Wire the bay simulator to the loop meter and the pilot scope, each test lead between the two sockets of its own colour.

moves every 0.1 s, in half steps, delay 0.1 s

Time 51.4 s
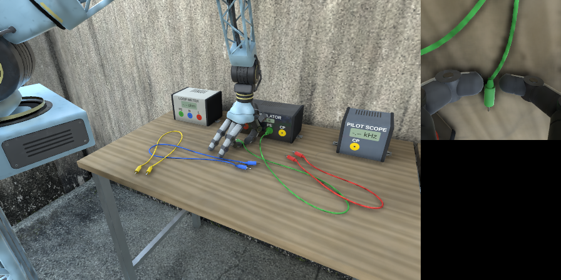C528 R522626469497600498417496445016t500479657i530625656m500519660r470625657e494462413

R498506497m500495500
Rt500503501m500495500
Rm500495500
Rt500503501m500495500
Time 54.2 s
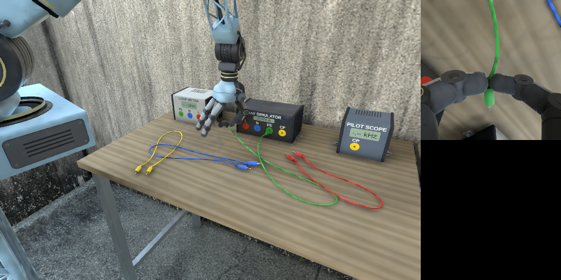C528 R506609477496600499406496467001t500485658i530607670m500509660r470606671e482446415

R393500550503540500500t500503499i500499501
R395500549503540500500i500501500
R396500550503538500500i500502499r500501499e430478567
R393502550503538500500i500502499r500502499e426480568
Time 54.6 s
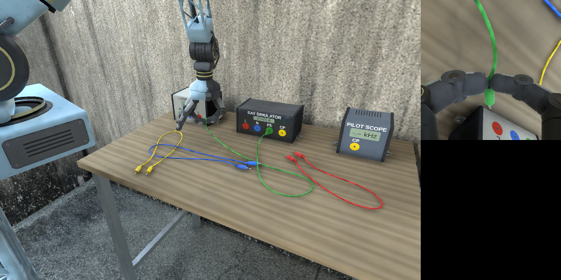C528 R485609487496600503400496495001t500485658i530605671m500509660r470605671e470441428

R393500550503540500500e422482566
R395500549503540500500e419484563
R396500547503538500500e422488559
R399500548502536499500e432492549
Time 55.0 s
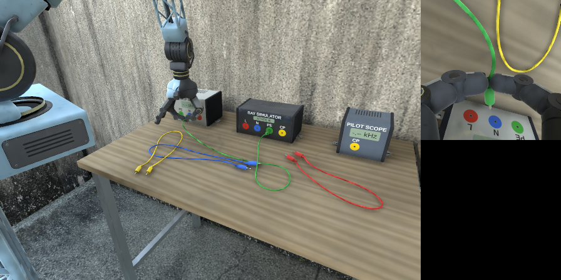C528 R464609497497600505403496523001t500485658i530607670m500509660r470607670e454437441

R400502549502536499500e440498543
R416510551503534500500e450508543
R447522553501524502500e467522546
R482530550500514500500e487532544
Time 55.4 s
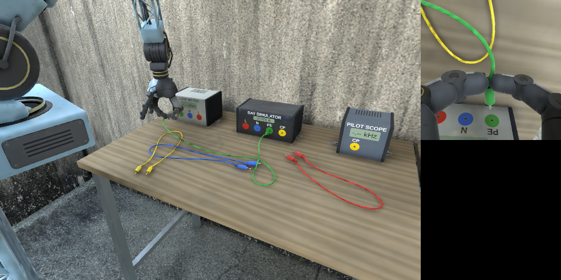C528 R445610507500600507411496546001t500485658i530607670m500509660r470607670e441437451

R508532541500506500500
R513526528r500499500
R509514513t500502499i500498501m500496498
Ri500499500
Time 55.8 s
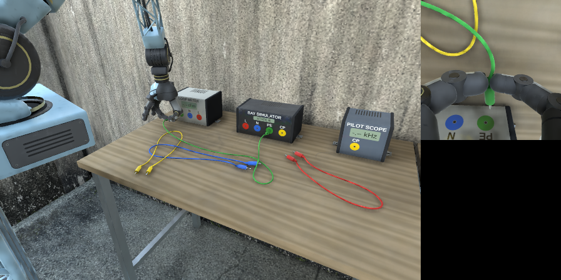C528 R446616514500600507413497549001t500485658i530607670m500509660r470606670e440443459

hold
Ri500501499r500501500
R501500502
R506500508
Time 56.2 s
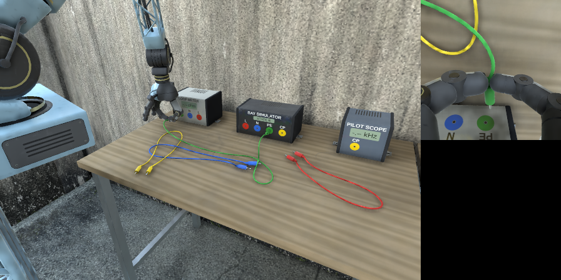C528 R446616515500600507413496549001t500485658i530606670m500509660r470607670e441444459

R513498515
R520498520
R520500525
R518502522
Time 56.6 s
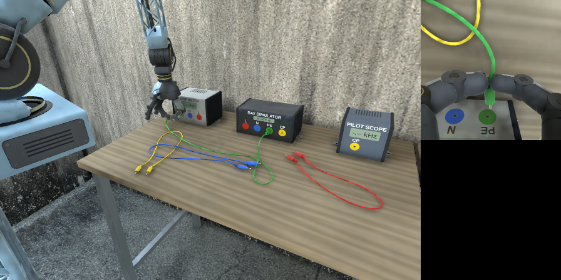C528 R449616518500600507413496549001t500485658i530607670m500509660r470607670e443446459

R517500520
R512502513502500499500
R507506513
R504508509
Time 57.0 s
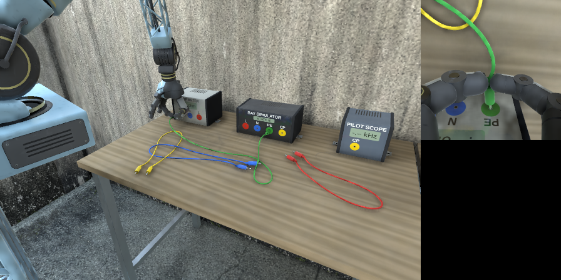C528 R452617522500600507413496549001t500485658i530607670m500509660r470607670e444447460

R504508509
R505504507
R505502507
R502500506500496500500
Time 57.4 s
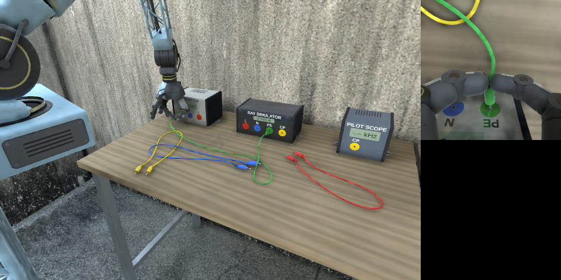C528 R452618523500600507413497549001t500485658i530607670m500509660r470607670e445449461

R501500504500494500500
R498498504502492499500
R496498505502492499500
R495498506500492500500i500499501m500495497r500499500
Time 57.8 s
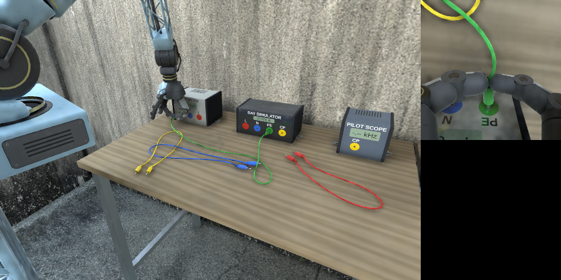C528 R452618524500600508411497545001t500485658i530607670m500509660r470607670e445449461

R496498505500494500500t500503498i500497502r500498501
Rr500497501
R500498503i500499501r500499501
Ri500501499r500501500
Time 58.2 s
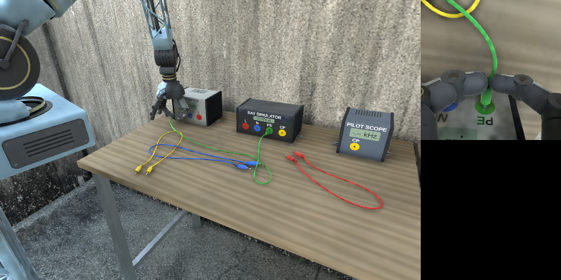C528 R452618524500600508410497542001t500484658i530604671m500508660r470604671e445449461

Ri500502499m500495498r500502499
hold
Ri500502499r500501499
Ri500502498r500503498
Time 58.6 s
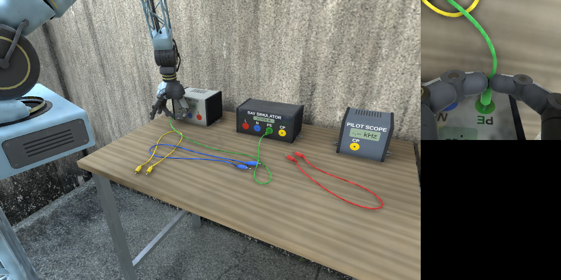C528 R452618525500600508410497542001t500484658i530607670m500508660r470607670e446449461

R500498503i500505496r500506496
R500498507i500507495r500507495
R501498512t500504498i500507495r500507495
R501498512i500506497r500505496
R504498512i500504498r500504498
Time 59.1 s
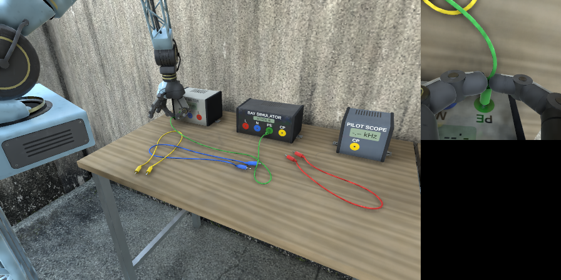C528 R452618525500600508410497543001t500484658i530613666m500508660r470613666e446450461

R507498513i500502499
R508498514i500503498r500501499
R506498515t500505497m500494497r500502498
R506498515m500493497
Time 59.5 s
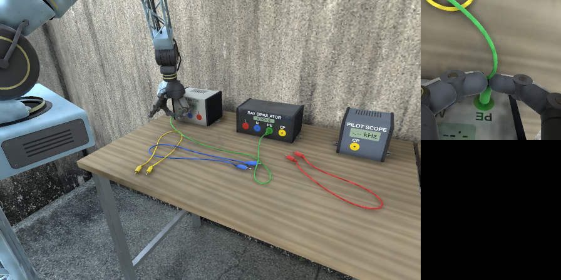C528 R452618526500600508410497543001t500483659i530616665m500508660r470618663e446450462

R508498514t500506497i500501499m500493496
Ri500498501m500492496r500504497
Rt500507496i500497502m500491495
Rt500508496i500496503m500490495
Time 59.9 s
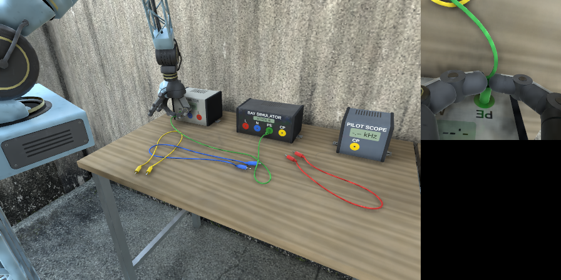C528 R453618527500600507410497543001t500483659i530619662m500508660r470616665e446451462

Ri500496503m500490494r500501499
hold
R505498511t500509495i500496502m500488493r500499501
R502498506t500510494i500496503m500487492r500497502
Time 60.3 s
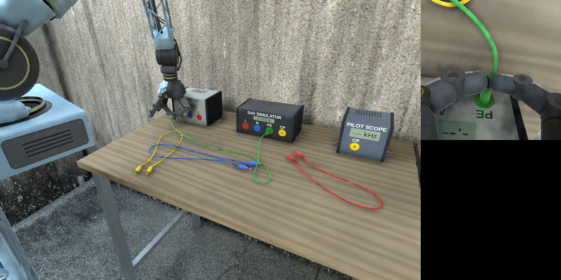C528 R453618527500600507410497543001t500484659i530614665m500508660r470618663e446451462

R500498500i500494504m500486492r500496503
R499498498t500511494i500493505r500495504
R498500497t500510494i500492505r500492505
Ri500492504m500488493r500493505
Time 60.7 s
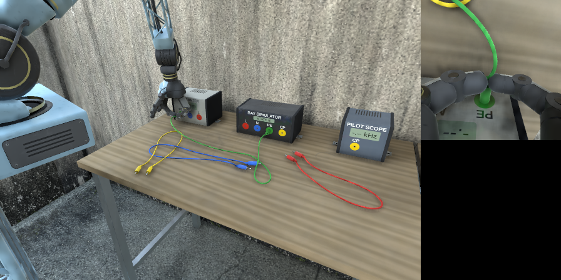C528 R453618527500600508410497543000t500484659i530608669m500507660r470614666e446450461

R499500498t500509495i500494503m500489494
R501498502t500508495i500494503m500490494r500494503
R502500503i500498501m500492495r500496502
R503500500t500503497i500509495m500499498r500506496
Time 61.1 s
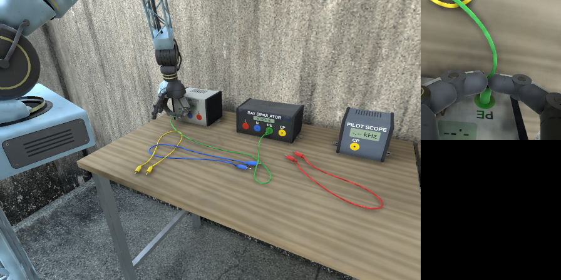C528 R453618527500600508410497543000t500484659i530599674m500507660r470605672e446450461

Rt500497499i500519488m500508500r500515489
Rt500494499i500523485m500512500r500515489
Rt500494500i500517487m500512501r500513490
Rt500495500m500507501r500508493
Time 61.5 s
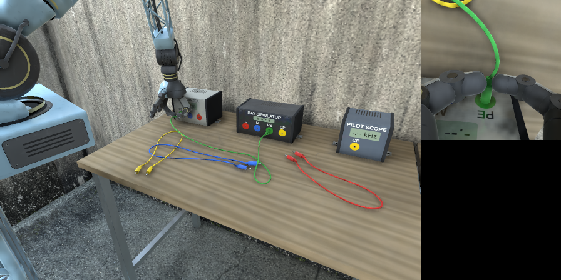C528 R453618527500600508410497542012t500481658i530619662m500516660r470618662e446450461

Rt500498500
R500498497
R497484492
R496466484t500501500m500499500r500503497
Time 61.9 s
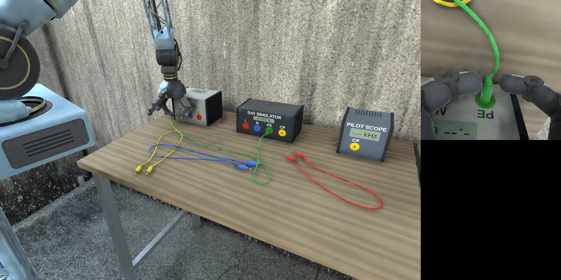C528 R453618527500600508409497542019t500478658i530624657m500520660r470620661e446450461

R492448469500502500500r500503497
R494440450500508500500r500503497
R516454430500524503500r500503497
R543476413500540503500r500503497
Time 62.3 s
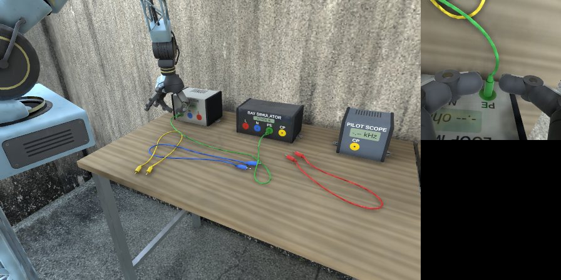C528 R452609521501600508410497544017t500478658i530625657m500519660r470618663e444442455

R565496402497550502500
R571502400497554502500r500505496
R569502401497556502500r500506495
R572502402498556501500r500505496
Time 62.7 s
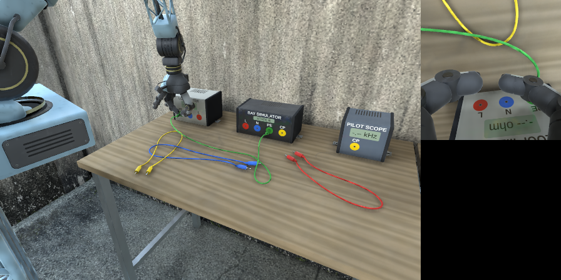C528 R462606503501600507429496570017t500478658i530625657m500519660r470616664e446435446

R572502402498556501500r500505496
R570504403498556504500r500505496
R570504403498556504500r500505496
R572504402500556503500
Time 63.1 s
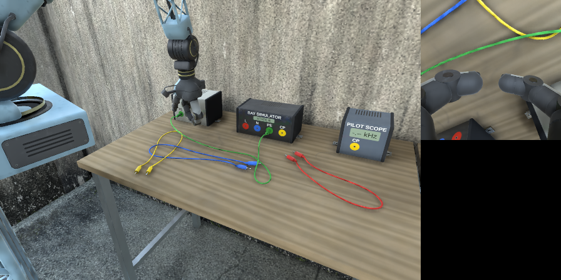C528 R477607483502600506461495592017t500478658i530625657m500519660r470622660e452432437

R569502401498554501500
R569502401498554501500
R570504403500556503500r500502498
R570504403500556503500e533502457
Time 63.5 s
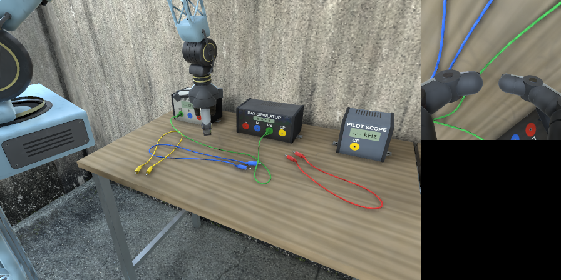C528 R493607461502600504504496600017t500478658i530625657m500519660r470623659e461432425

R571504400500556503500
R570504403500554500500r500503497
R565516409500550500500
R556528420501544502500
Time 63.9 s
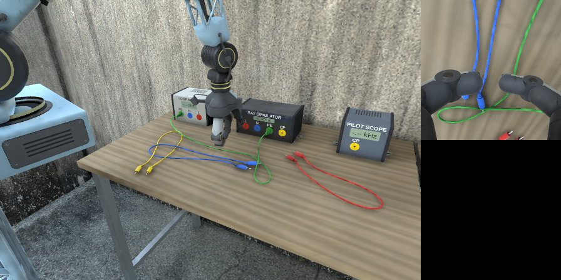C528 R507608441502600504542495591017t500478658i530625657m500519660r470623659e468433416

R535542450501528502500
R516546478500512500500
R500534497
hold
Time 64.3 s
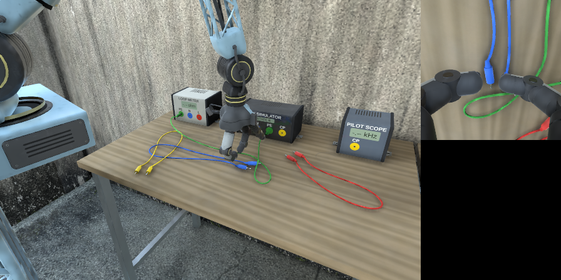C528 R513617432502600504557496582017t500478658i530625657m500519660r470622659e476439413

hold
hold
hold
R498516501500486500500
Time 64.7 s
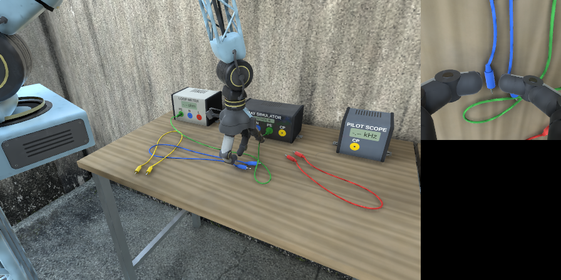C528 R513617432502600504557495582017t500478658i530625657m500519660r470622659e476439413

R497530500499472498500
R497540500500470500500
R498534501500480500500
R499530498500490500500
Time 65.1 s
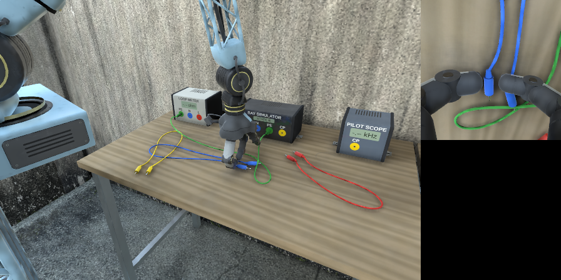C528 R512623433502600504543496590017t500478658i530625657m500519660r470622659e481444413

R500524500
R500516500
Rt500501501m500498500r500502498
Rt500504501m500495500
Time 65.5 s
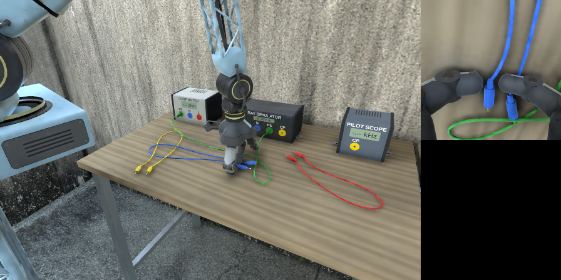C528 R512626432502600504540496591017t500479657i530625657m500519660r470622659e482447414

hold
Rm500495500
Rt500502501m500495500
Rt500502501
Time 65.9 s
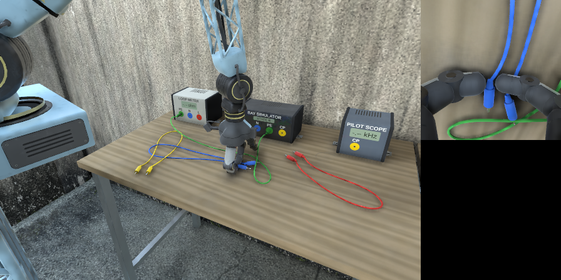C528 R512626432502600504540496591009t500482656i530625657m500515660r470621660e482447414

Rt500502501m500496500
Rt500503502m500496501
Rm500496501
Rt500498501m500495500
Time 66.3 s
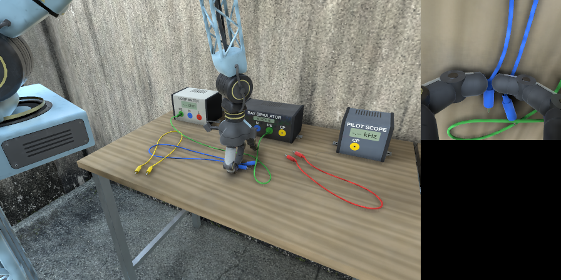C528 R512626432502600504540496591004t500484657i530625657m500511660r470621660e482447414

Rt500499500m500499499
Rt500502500i500498502m500496498r500502498
R500506500t500503500i500495505m500495498r500499501
R500496500i500493506m500495498r500497502
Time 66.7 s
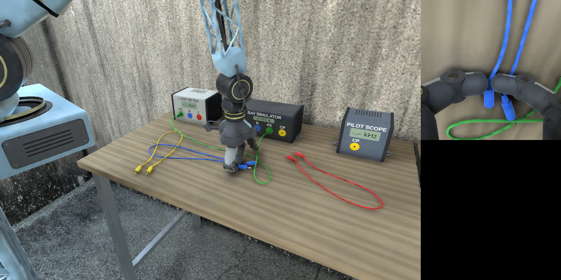C528 R512626432502600504540496591002t500485656i530624657m500510660r470621661e482447414

R500486500i500492506r500497503
R500472500i500494505r500497502
R500460500i500493505r500495504
R500450500t500503499i500494504m500495498r500495504
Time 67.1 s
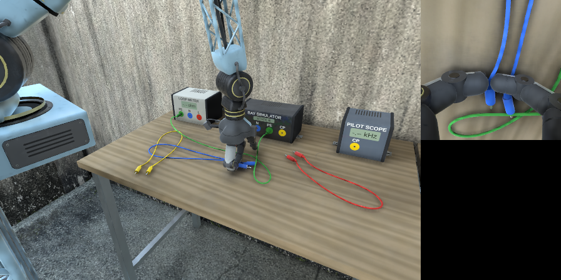C528 R512623432502600504540496591001t500485657i530616664m500510660r470617664e480443413

R500448500i500497502r500495503
R500464500i500497502r500499501
Ri500497502r500499500
Rr500498501
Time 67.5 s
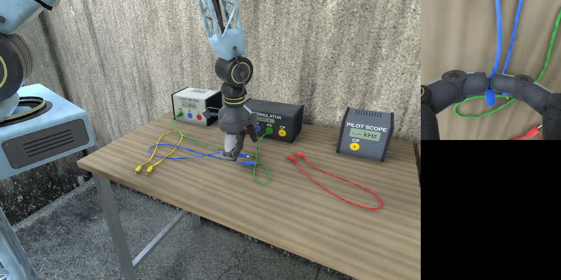C528 R512614432502600504540496591001t500485658i530610668m500509660r470613667e475437411

Rr500499500
Rr500497502
R503490508500494500500
R511474522500484500500
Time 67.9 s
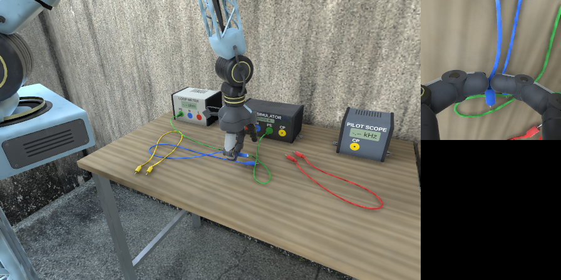C528 R512615432502600504540496591001t500485658i530608669m500509660r470611668e475437411

R516466536499466498500
R517474544496446498500
R518488546494432499500
R520496545494426499500
